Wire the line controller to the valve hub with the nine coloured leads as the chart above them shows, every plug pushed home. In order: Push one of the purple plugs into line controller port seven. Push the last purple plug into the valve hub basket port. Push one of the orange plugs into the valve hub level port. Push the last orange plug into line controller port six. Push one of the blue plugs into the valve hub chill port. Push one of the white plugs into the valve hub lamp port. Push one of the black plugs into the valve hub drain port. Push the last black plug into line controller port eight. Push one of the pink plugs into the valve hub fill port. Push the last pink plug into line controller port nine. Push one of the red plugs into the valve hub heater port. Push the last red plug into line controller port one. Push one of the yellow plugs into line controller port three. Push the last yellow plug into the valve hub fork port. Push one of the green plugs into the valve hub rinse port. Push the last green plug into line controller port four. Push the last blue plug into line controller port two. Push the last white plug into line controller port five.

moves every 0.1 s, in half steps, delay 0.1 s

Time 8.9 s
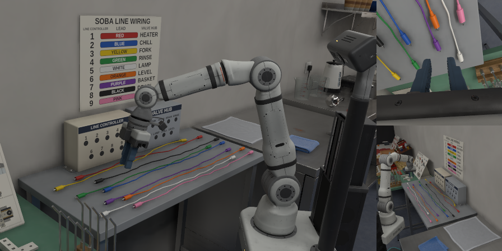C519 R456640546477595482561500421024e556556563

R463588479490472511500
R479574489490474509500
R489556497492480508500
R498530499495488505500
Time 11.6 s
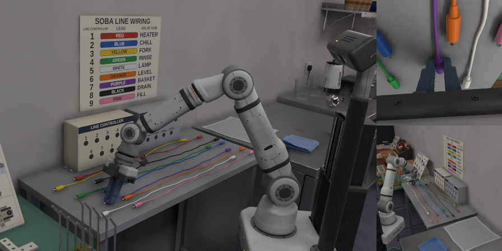C519 R448665543473591470574500433013e544561563

R501444529500536500500
R502446541500538500500
R505452550500538500500
R504460557500538500500
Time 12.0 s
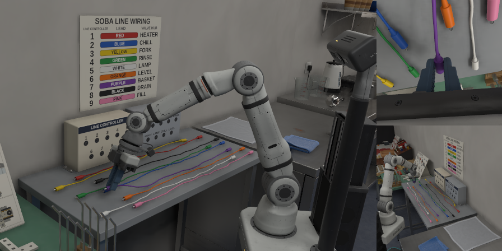C519 R448654549466591478555500416013e552557564

R504468561500538500500
R502474564500538500500
R503478565500538500500
R503486567502540499500
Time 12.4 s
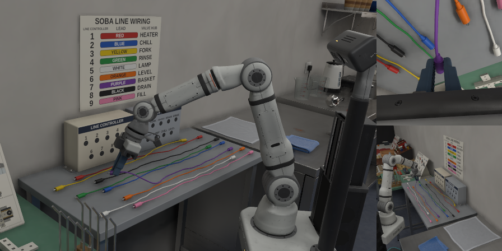C519 R449647562461591487530499405013e557555567

R504494569502538499500
R504500569500538500500
R502506570500538500500
R499512568502540499500
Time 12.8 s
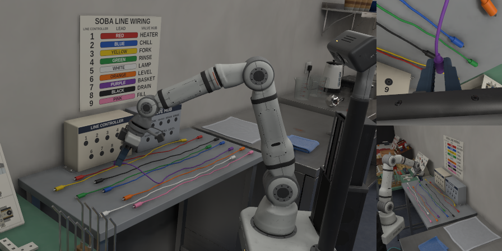C519 R450646578460591500499499400013e558555569

R495518567502538499500
R490522565500538500500
R483524562500538500500
R476524560500540500500
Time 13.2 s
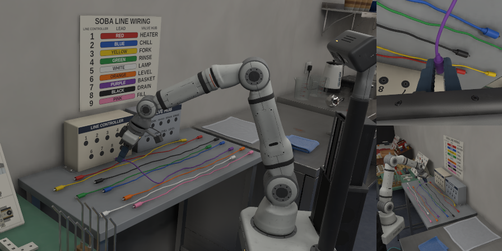C519 R448650591461592510474500403013e553557571

R470522558501538502500
R466518552501538502500
R463514547502538499500
R466510536502534499500
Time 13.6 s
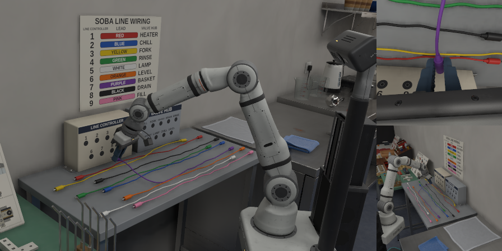C519 R442655602465592520449500414013e544562574

R476508525500528500500
R489502513501516502500
hold
hold
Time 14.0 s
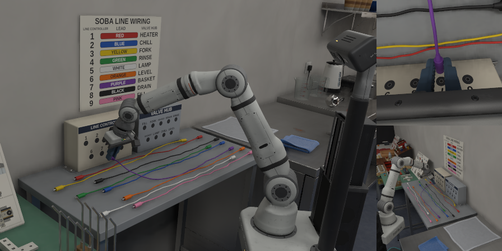C519 R437656607469591526435500424013e540564575

R499498498500500500500
hold
R498500501
R490500509
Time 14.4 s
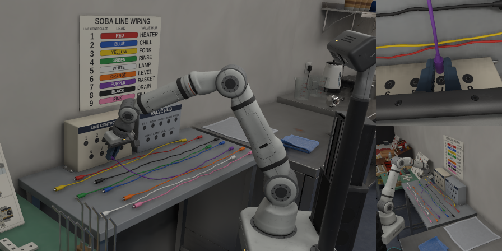C519 R437656607469591527435500424013e539564575

R482500517
R480500520
R482500517
R483500515
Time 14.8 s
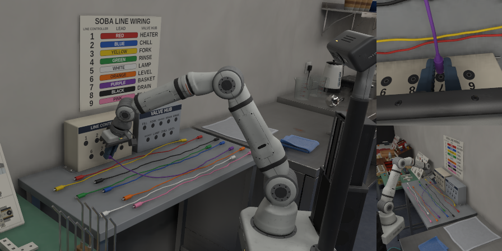C519 R434656610469591526435500424013e536567577

R481498515
R483500515
R482500517
R481500515
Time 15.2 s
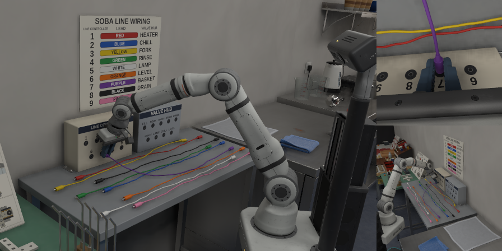C519 R431656612470592526435500424013e533569578

R487500512
R491500506
R495500503
R497500503
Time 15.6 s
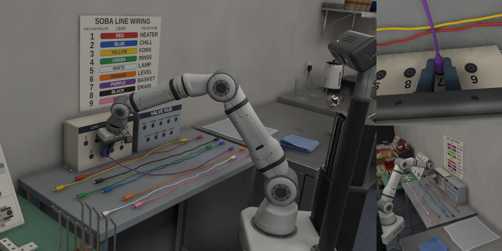C519 R430656612470592526435500424013e533569578

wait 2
R497500503501500502510
R499500502
R500500500
R502496499
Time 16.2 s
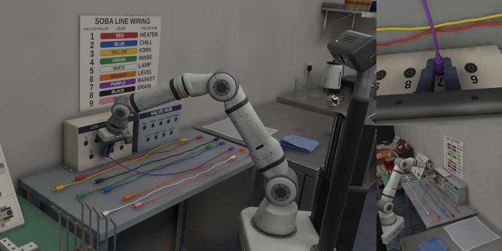C519 R430656612469592526435500424013e534568578

R518478499
R540458502500502500500
R572446514500510500500
R589460531500520500500
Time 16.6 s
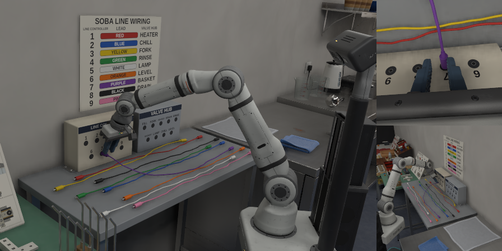C519 R438649614470591527433500426023e541563577

R598478545500528500500
R606486551500532500500
R605494555500532500500
R604498558501534498500
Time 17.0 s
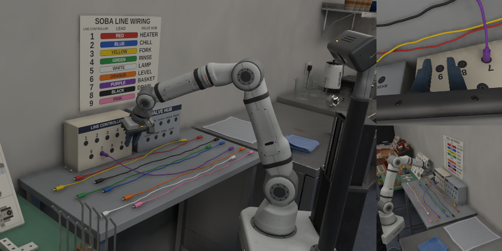C519 R459646624475591533419499441023e556556577

R604502558501534498500
R604502558499534498500
R604504560500534500500
R602504560500534500500
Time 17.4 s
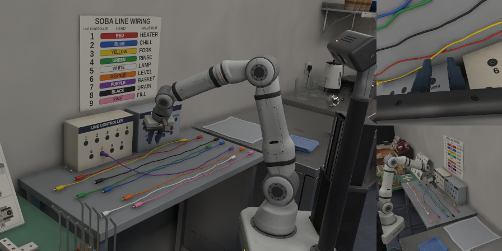C519 R484646637485591538406499465023e567553577

R602504560499534498500
R602502560499534498500
R602502560501536498500
R604502558502536499500
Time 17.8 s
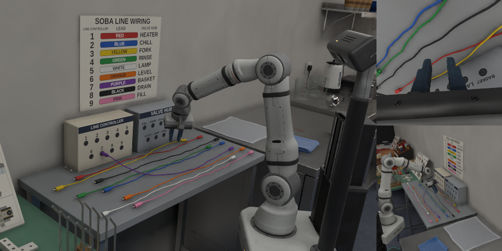C519 R502647648494591540401500486023e574551577

R602504558500534500500
R602504560499534498500
R602504560499534498500
R602502560501534498500
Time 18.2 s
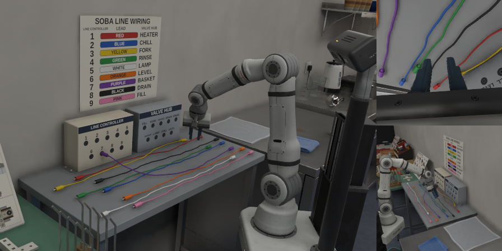C519 R524648660504592540401500511023e579551578

R602502560502534499500
R602506560502534499500
R602510560499534498500
R600514559499534498500
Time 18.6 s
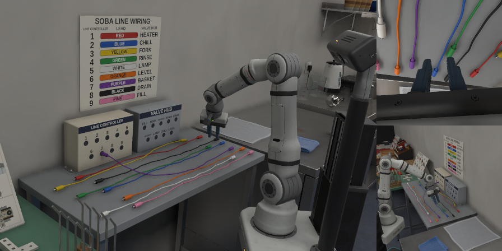C519 R545649673514592538406500535023e581551581

R593526556500534500500
R581538549502534499500
R555546535501530498500
R527546518499524498500
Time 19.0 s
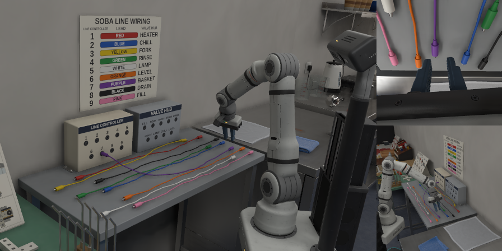C519 R562656682522592534417500556023e581553590

R510528506500514500500
R502510501
hold
hold
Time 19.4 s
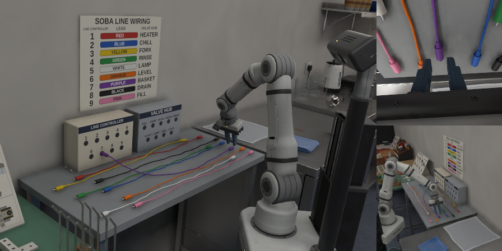C519 R563660683524592532421500561023e580554593

hold
hold
R501512502
R501524504499498498500
R501530502
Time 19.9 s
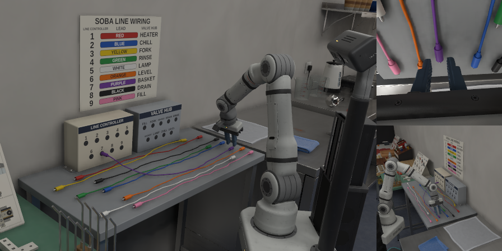C519 R563662683525591532420500560023e579554594

R500526500
R500520500
R501512502
R500504500
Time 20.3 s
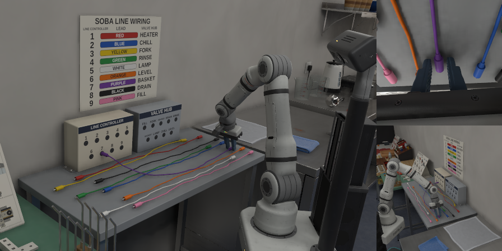C519 R563666684525591532420501560023e578555597

hold
hold
R500500500500500500477
hold
R500502500
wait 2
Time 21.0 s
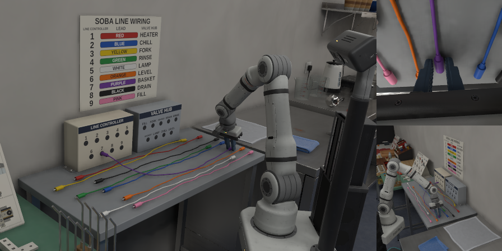C519 R563666683525591532420501560013e578555597

hold
hold
hold
R495476497500488500500
R488450493500476500500
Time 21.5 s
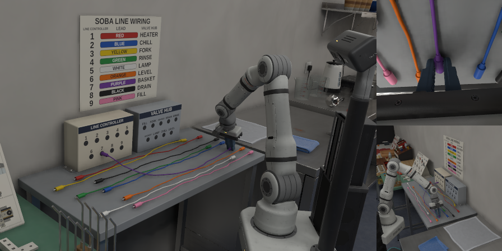C519 R563665683524591533418501558012e578555596

R471428483501468502500
R452424475500464500500
R433430466500460500500
R423440460500460500500
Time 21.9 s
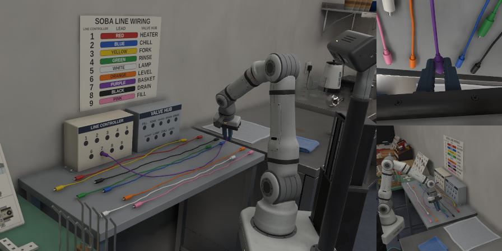C519 R553650678515591538406500535012e582551583

R416450456500460500500
R412458455500460500500
R409466451498460501500
R409474451498460501500
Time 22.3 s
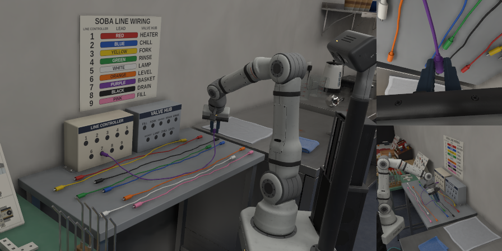C519 R536641669504591541400501507012e584550576

R407484452499460502500
R404490450501460502500
R403498451501460502500
R403506451500460500500
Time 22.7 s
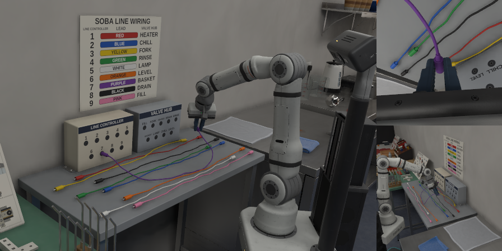C519 R516638658491591540402501478012e583550574

R405516452498460501500
R405526454498460501500
R405538467499460502500
R407546483501460502500
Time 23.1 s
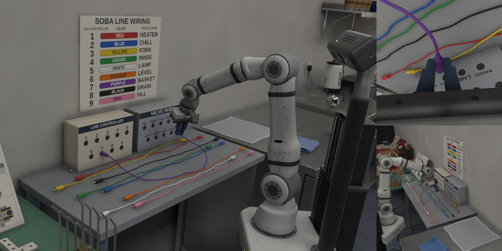C519 R496643649481591536413501451012e576551577

R415552506500460500500
R425554522500460500500
R444546531498466501500
R462534529501472502500
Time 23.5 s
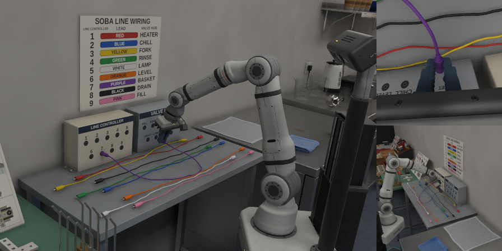C519 R480654652472592528429501429012e563555586

R480518518501484502500
hold
hold
hold
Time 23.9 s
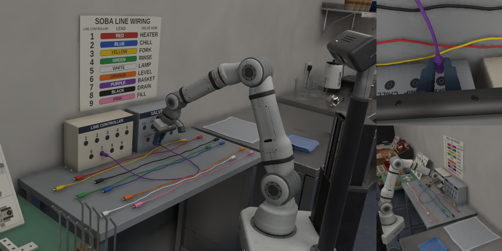C519 R478656654469591527435500424012e561557589

R490498509
R482498517499498498500
R478500518
R480500518
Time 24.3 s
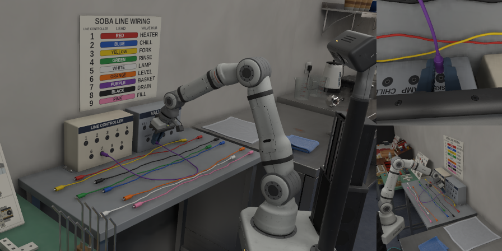C519 R475656657470592526435500424012e558558591

R481500515
R483500515
R483500515
R481498515
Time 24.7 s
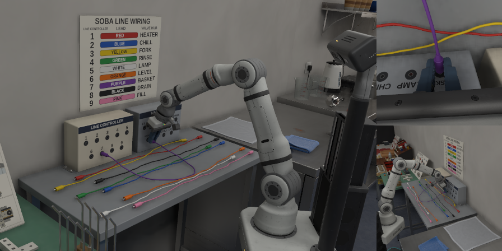C519 R472656659471592526435500424012e555560593

R481500515
R487500512
R493500506
R497498503
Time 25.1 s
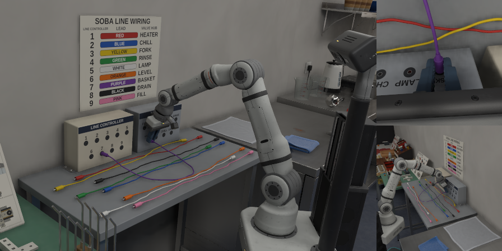C519 R471656660471592525435500424012e554561594

hold
R499498502
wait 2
R498498501501500502510
R500498500
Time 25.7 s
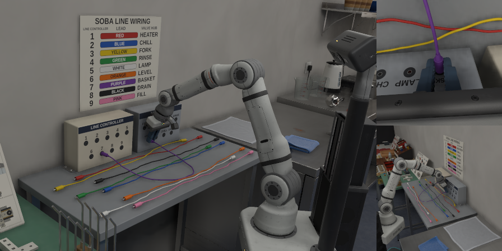C519 R471656660470592525435500424012e555561594

hold
R503498497
R513482495
R529464492500502500500
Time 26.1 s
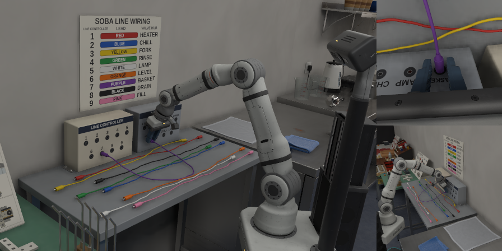C519 R472655660470592526435500424022e556560593

R551454497500512500500
R571460502500522500500
R584472511500530500500
R589484518500536500500
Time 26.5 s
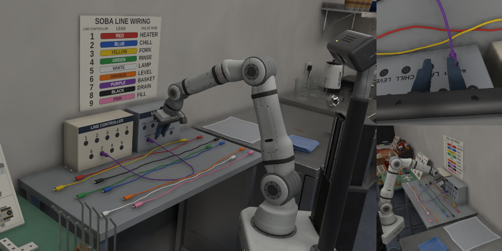C519 R485646660473592530426500433022e566555587

R590494522500538500500
R593500523500538500500
R593502523499538498500
R591502524499538498500
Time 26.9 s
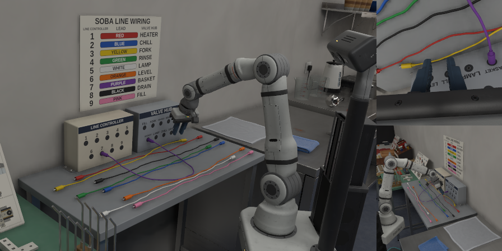C519 R504646665482592536410499456022e574552583

R590502526499538498500
R591504526500538500500
R591504526502538499500
R591502526502538499500
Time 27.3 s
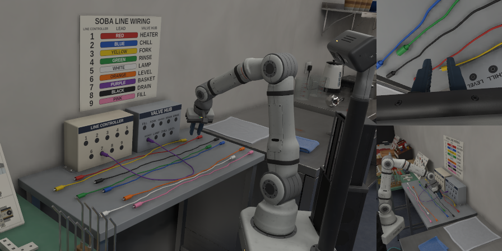C519 R523646670492592540402499482022e579551581

R591504524499538498500
R591504526499538498500
R591504526499538498500
R591504526502538499500
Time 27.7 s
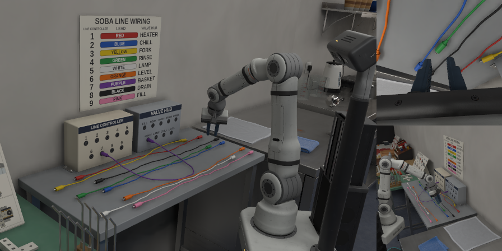C519 R543647676504592540400500509022e583551580

R591504524502538499500
R591506524499538498500
R589510524499538498500
R588516527500538500500
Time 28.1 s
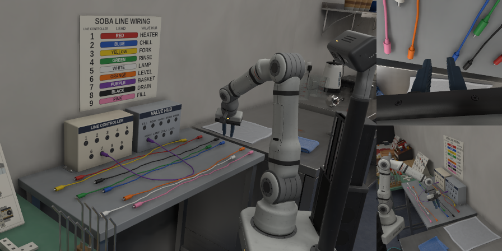C519 R564649681516592537408500539022e584551582

R578528523502538499500
R565542518501538498500
R540546510499532498500
R520540505500526500500
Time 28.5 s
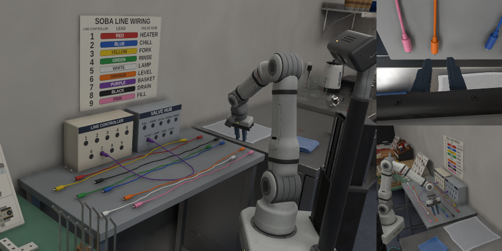C519 R575656685524591533419500559022e584552590

R507524502500516500500
R500510500
hold
hold
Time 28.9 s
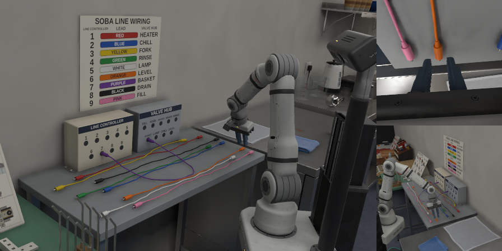C519 R576660685526591531424500565022e583553592

R500512500
R500524500
R500530500
R500528500
